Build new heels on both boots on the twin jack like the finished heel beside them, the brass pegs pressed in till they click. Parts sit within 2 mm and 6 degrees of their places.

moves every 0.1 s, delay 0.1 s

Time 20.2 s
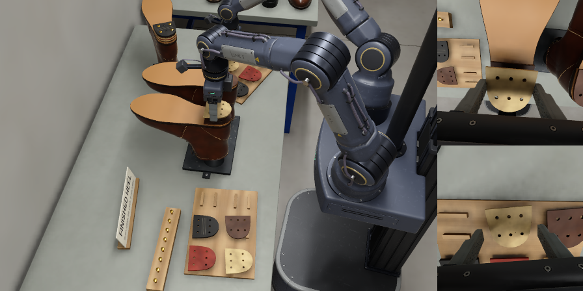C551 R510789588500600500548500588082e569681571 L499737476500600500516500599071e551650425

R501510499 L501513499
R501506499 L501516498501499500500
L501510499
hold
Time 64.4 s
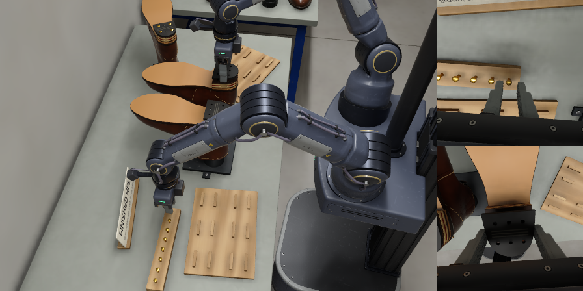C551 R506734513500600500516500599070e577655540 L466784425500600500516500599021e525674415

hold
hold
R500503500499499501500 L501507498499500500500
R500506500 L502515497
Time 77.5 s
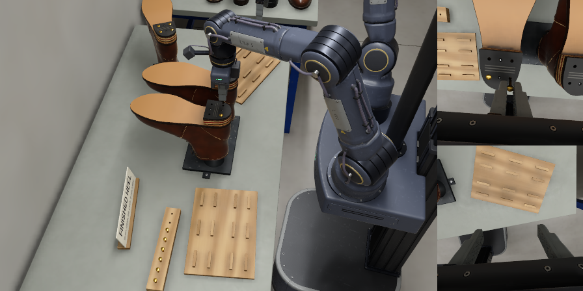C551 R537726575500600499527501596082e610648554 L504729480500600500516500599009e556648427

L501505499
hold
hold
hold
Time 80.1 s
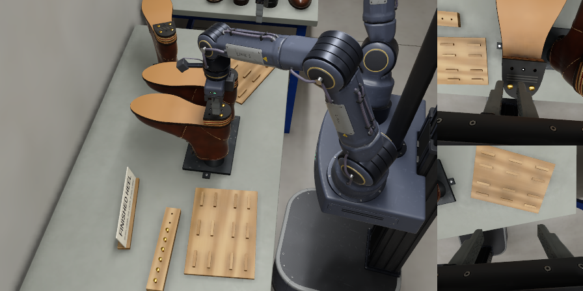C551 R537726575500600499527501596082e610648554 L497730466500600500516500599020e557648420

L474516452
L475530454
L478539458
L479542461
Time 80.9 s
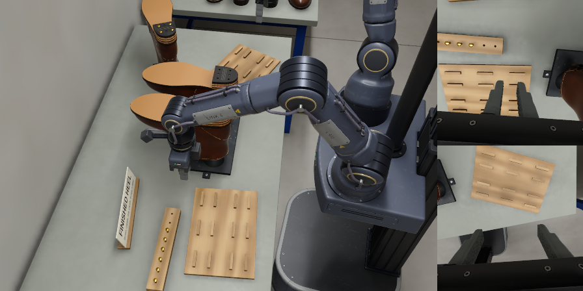C551 R537726575500600499527501596082e610648554 L475760429500600500516500599020e539659413

L478537459
L479539460
L483535469
L489530479
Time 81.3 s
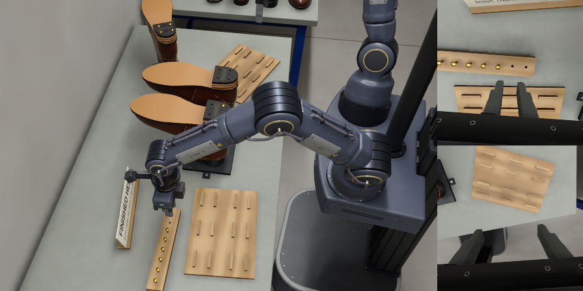C551 R537726575500600499527501596082e610648554 L465776413500600500516500599020e528670409

L494522488
L498514495
L500506499
hold
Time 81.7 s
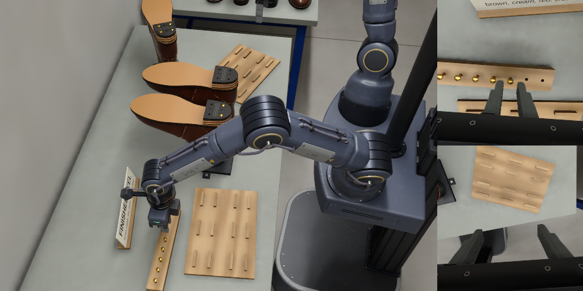C551 R537726575500600499527501596082e610648554 L463784410500600500516500599020e525675408

L501499500
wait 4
L501499501
hold
hold
hold
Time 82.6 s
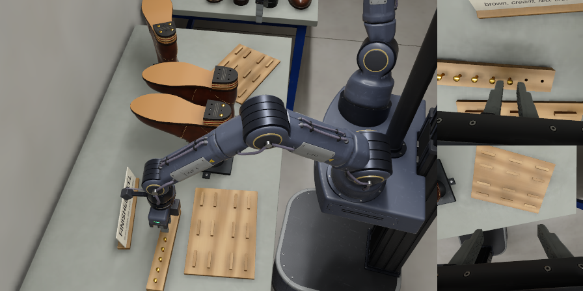C551 R537726575500600499527501596082e610648554 L463783410500600500516500599020e525675408

L501508500
L501515500500499499500
L501514499
L501507499500500500480
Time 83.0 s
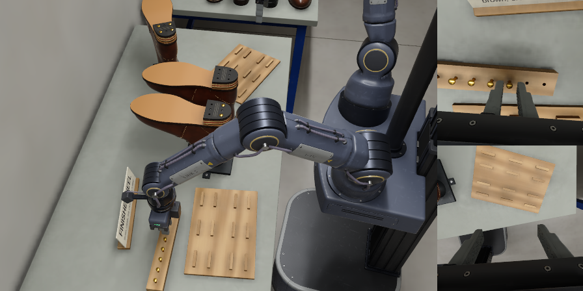C551 R537726575500600499527501596082e610648554 L464788410501600500515500599020e523678408

hold
L501500500
hold
hold
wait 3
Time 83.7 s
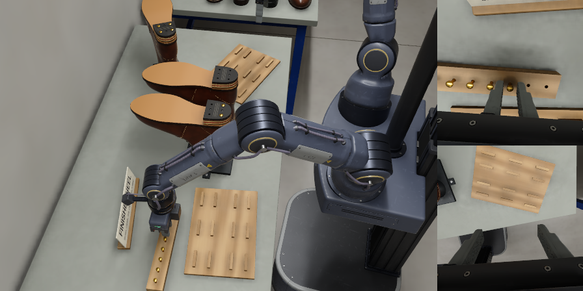C551 R537726575500600499527501596082e610648554 L464789410501600500515500599020e522678408

hold
hold
L501498500
L501494500
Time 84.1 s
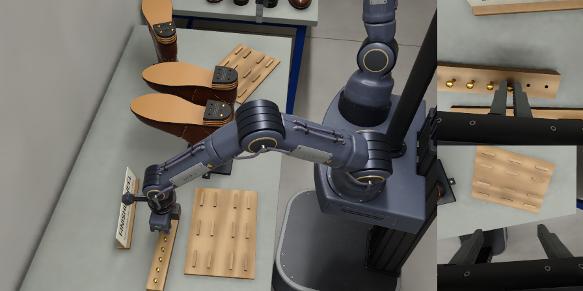C551 R537726575500600499527501596082e610648554 L464789410501600500515500599009e522678408

L501487500
L501477501
L502466503
L507458515
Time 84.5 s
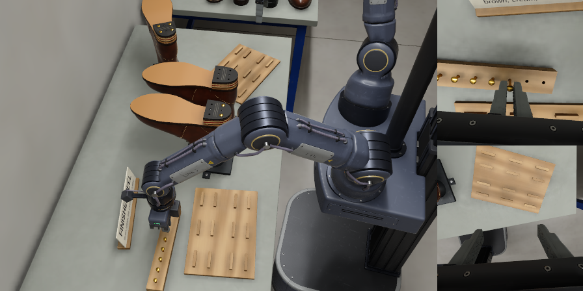C551 R537726575500600499527501596082e610648554 L464782410500600500515500599009e526673408

L513451527
L517452534
L518455537
L518457538
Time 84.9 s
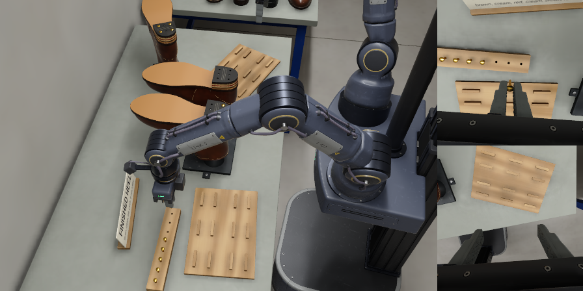C551 R537726575500600499527501596082e610648554 L469762422500600500515500599009e537661412

L519456540
L520459540
L520459542
L520461542
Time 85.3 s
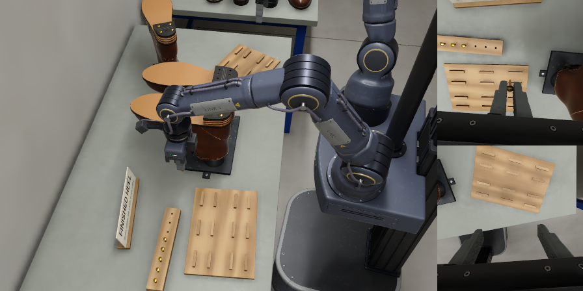C551 R537726575500600499527501596082e610648554 L478743439500600500515500599009e547653416

L521462544
L522466545
L522471546
L519483541500500500500
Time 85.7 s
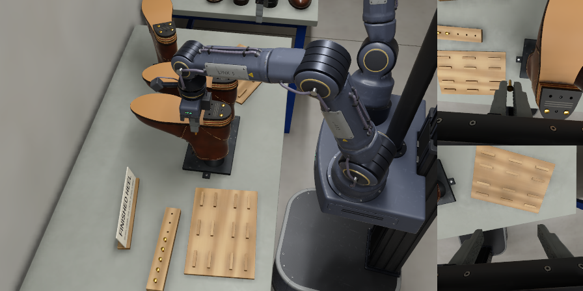C551 R537726575500600499527501596082e610648554 L488728459500600500515500599009e553649421

L517495535
L511504522
L506507510
L503505503
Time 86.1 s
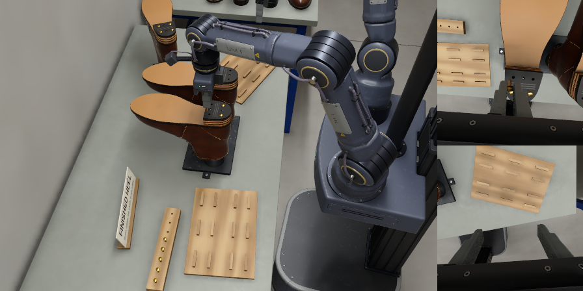C551 R537726575500600499527501596082e610648554 L494726471500600499515501599009e554649425

L501502500
hold
hold
hold
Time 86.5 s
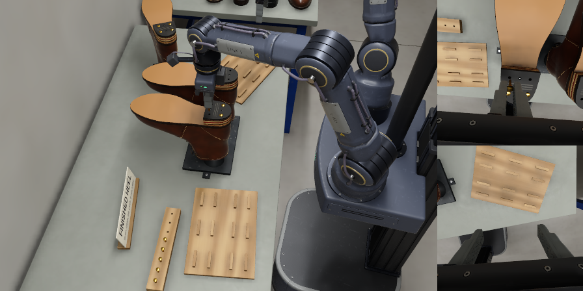C551 R537726575500600499527501596082e610648554 L494727472500600500515500599009e554649425

hold
hold
L501500498
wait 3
L500502500
L500506500
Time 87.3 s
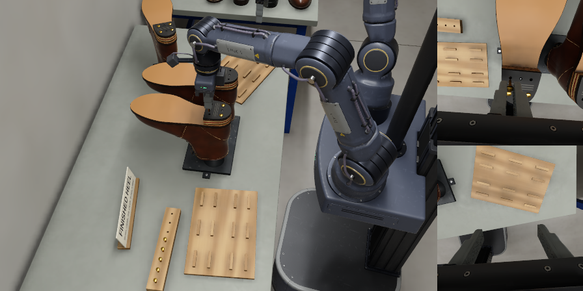C551 R537726575500600499527501596082e610648554 L494727472500600500515500599009e553649425

L501509499
L501509499
hold
hold
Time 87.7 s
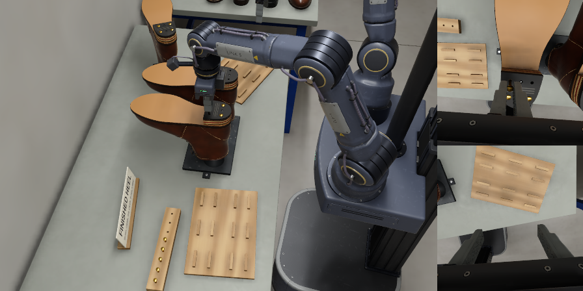C551 R537726575500600499527501596082e610648554 L494731472500600500515500599009e553649425

hold
L501505499
L501509499500500500511
L501506499
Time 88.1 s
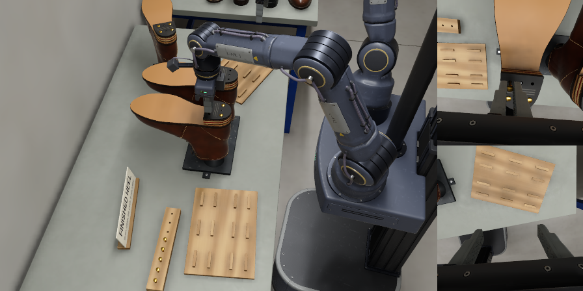C551 R537726575500600499527501596082e610648554 L494733472500600500515500599009e552650426

hold
L501501499
L501499499
L501495499
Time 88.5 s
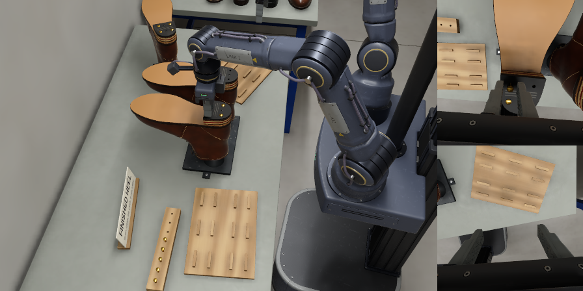C551 R537726575500600499527501596082e610648554 L494734472500600500515500599020e552650426

L501491497
L500492492
L499499488
L499510491
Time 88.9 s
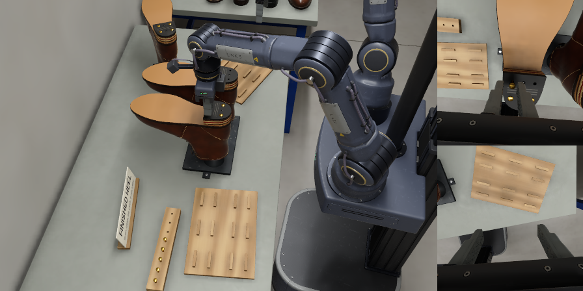C551 R537726575500600499527501596082e610648554 L494731470500600500515500599020e553649424

L500519496
L501519498
L500513498
L500501496
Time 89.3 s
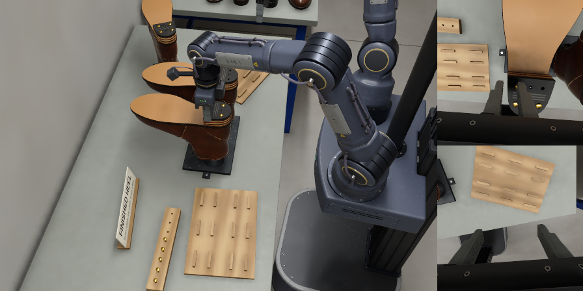C551 R537726575500600499527501596082e610648554 L494736469500600501515499599020e552650424

L498492493499500500500
L493490481
L489494470
L482505456
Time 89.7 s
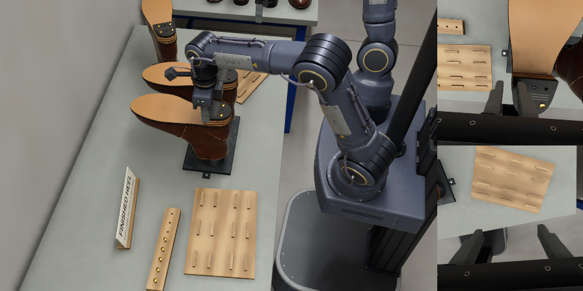C551 R537726575500600499527501596082e610648554 L491733463500600500516500599020e553649421

L477516447
L477528446
L479537448
L481540453
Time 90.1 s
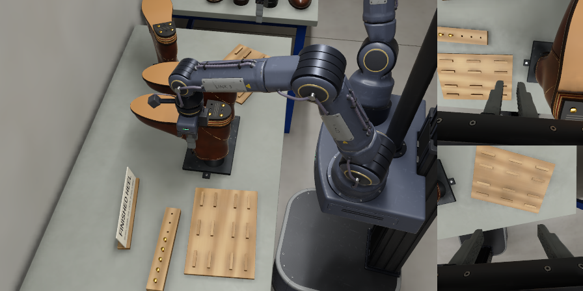C551 R537726575500600499527501596082e610648554 L481742442501600500515500599020e547653415

L481541454
L481540453
L480539453
L480540453
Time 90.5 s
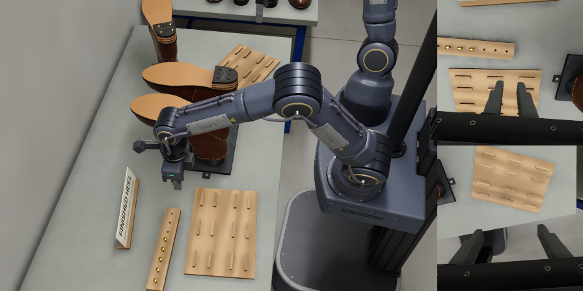C551 R537726575500600499527501596082e610648554 L471761421501600500515500599020e536662410

L481542455
L486538465
L491531477
L495522488
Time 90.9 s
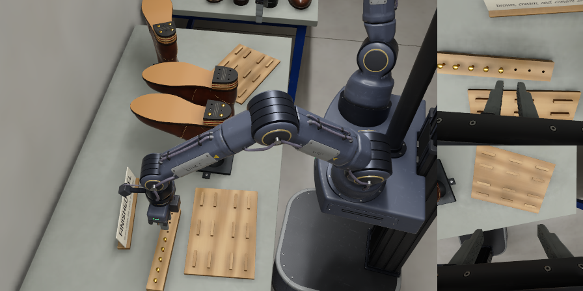C551 R537726575500600499527501596082e610648554 L463778404501600500515500599020e526674405

L499514495
L500506499
hold
hold
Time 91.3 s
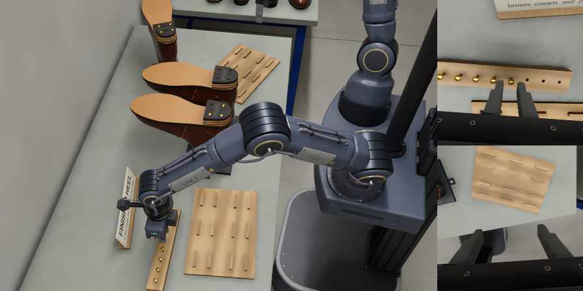C551 R537726575500600499527501596082e610648554 L462784402500600500515500599020e524677404

hold
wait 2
L501499501
hold
hold
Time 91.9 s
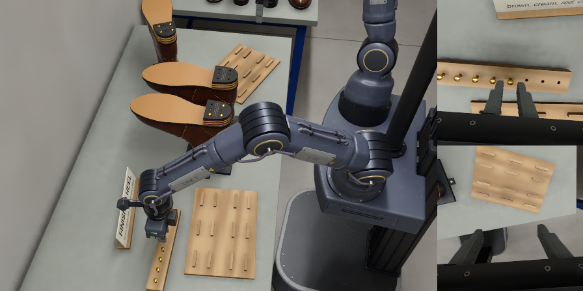C551 R537726575500600499527501596082e610648554 L462783403500600500515500599020e524677405

L501499500
hold
L501500500
L501508500
L501515500500501501500
L501513500
L501506500500500500480
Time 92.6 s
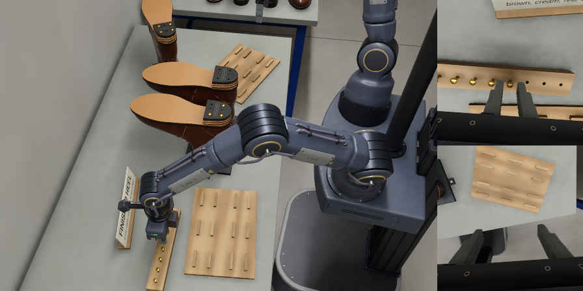C551 R537726575500600499527501596082e610648554 L462788403500600500516500599020e523679404

L501502500
hold
hold
hold
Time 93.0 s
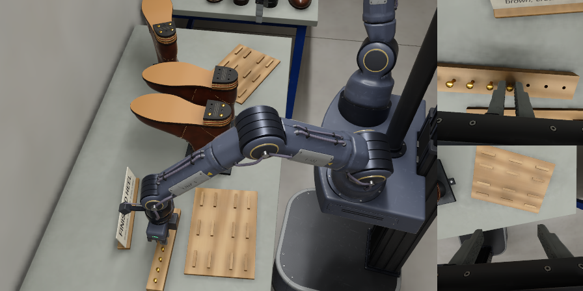C551 R537726575500600499527501596082e610648554 L462789403500600500516500599009e522679404

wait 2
L501494500
L501487500
L501476501
L503467504
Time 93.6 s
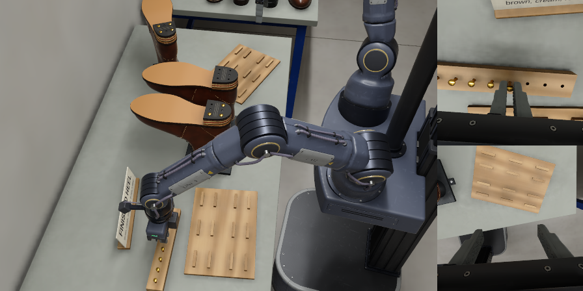C551 R537726575500600499527501596082e610648554 L462785403500600500516500599009e524676405

L508458517
L513454531
L516452541
L517455543
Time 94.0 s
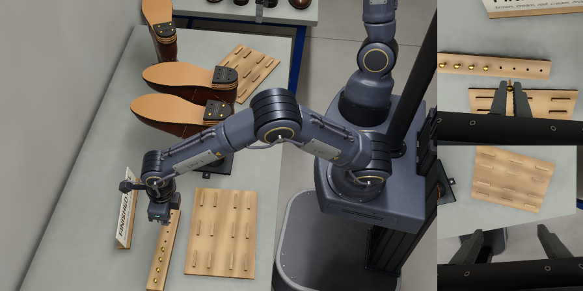C551 R537726575500600499527501596082e610648554 L466767412499600500516500599009e534664409

L517456543
L518456543
L518456543
L518456542
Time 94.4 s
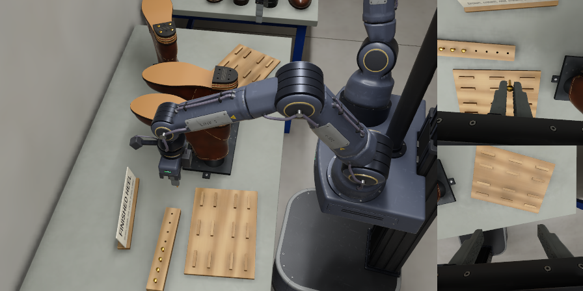C551 R537726575500600499527501596082e610648554 L474748431500600500516500599009e545655414

L517455543
L517457543
L518462546
L520468550
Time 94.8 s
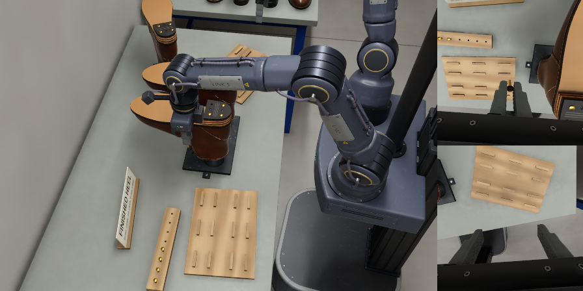C551 R537726575500600499527501596082e610648554 L482729449500600500516500599009e552650418

L522481555
L522496554
L520506547
L515510535
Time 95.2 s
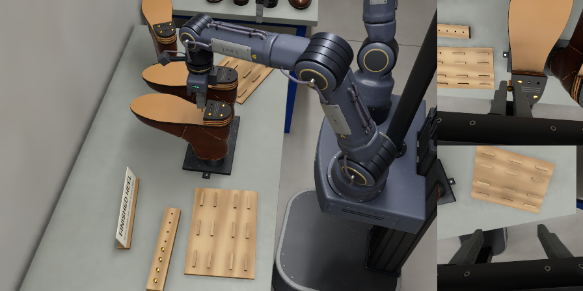C551 R537726575500600499527501596082e610648554 L492723473500600499516501599009e553649427

L510510523
L506508513
L503504505
hold
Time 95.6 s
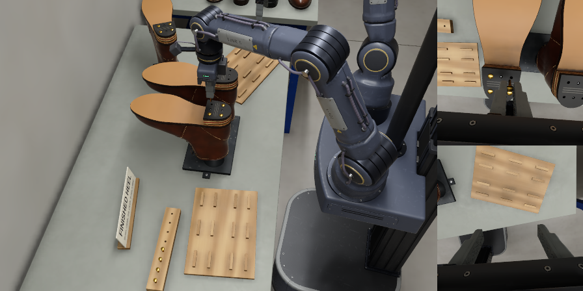C551 R537726575500600499527501596082e610648554 L496727482500600500516500599009e552650430

hold
L501500499
hold
L500501499
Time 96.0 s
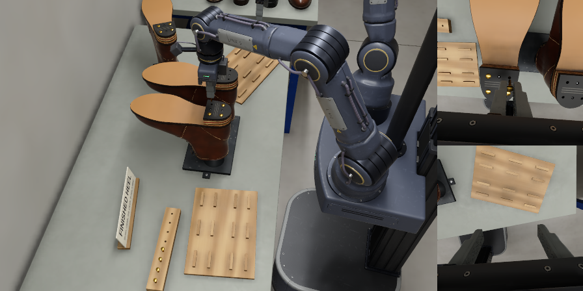C551 R537726575500600499527501596082e610648554 L496727482500600500516500599009e552650430

L500505499
L500508499
L501509499
L501507499
